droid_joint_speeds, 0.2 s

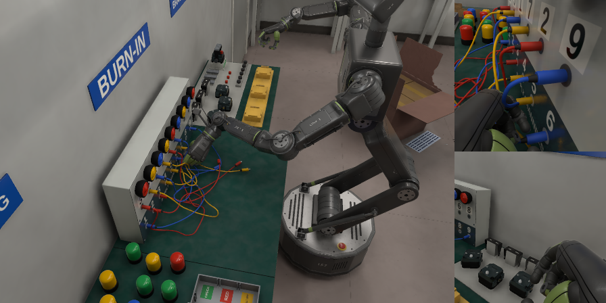R joints 41 96 -49 111 138 -31 -22, 441 -330 237, 13 55 -82, 92 24 30, 10, tips 18 29 106, 18 65 108, 7 43 74, -10 41 66, -21 39 59. L joints 53 26 -60 64 1 -80 145, 679 321 45, 68 5 -73, 5 -100 -2, 9, tips 18 -30 107, 18 -64 108, 7 -43 73, -10 -40 65, -21 -39 59. Torso joints 403. Base. Camera 281 1299 1030, 16 -72 -67, -98 -22 1

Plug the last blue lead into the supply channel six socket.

[0.00, 0.01, 0.00, 0.01, 0.00, 0.00, 0.00, 0.90, 0.000, 0.000, 0.000, 0.000, 0.000, 0.000, 0.000, 0.000, 0.000, 0.000, 0.000, 0.000, 0.000, 0.000, 0.000, -0.17, 0.30, 0.07, 0.72, 0.03, -0.36, -0.02, 0.87, -0.001, -0.007, -0.006, 0.000, 0.000, 0.000, 0.000, 0.000, 0.000, 0.000, 0.001, 0.007, 0.000, 0.000, 0.000, 0.000, 0.000, 0.000, 0.00]
